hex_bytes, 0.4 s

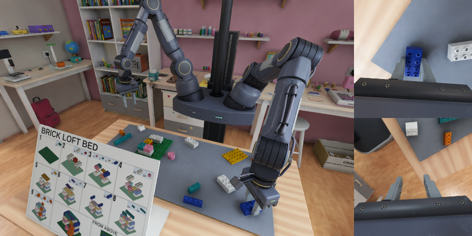R -266 428 875, 0 100 0, -74 0 -68, 45. L 237 529 335, 0 100 0, -24 0 97, 30. Base. Camera 557, 0 51 86, 100 0 0

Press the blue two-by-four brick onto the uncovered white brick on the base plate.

80080080080080080096A80B811738800800800FFE800800800
